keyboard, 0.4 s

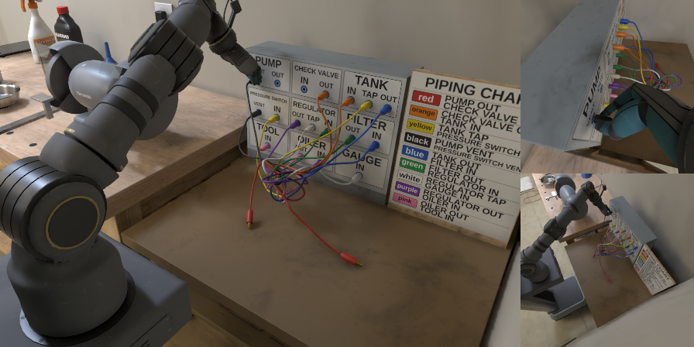R -15 314 976, 22 73 65, 63 41 -66, 2, tips 12 29 104, 13 49 107, 5 37 53. Base. Camera 550, 0 51 86, 100 1 0

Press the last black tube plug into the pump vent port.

> d1 w1 x2 thumb 1 -1 1
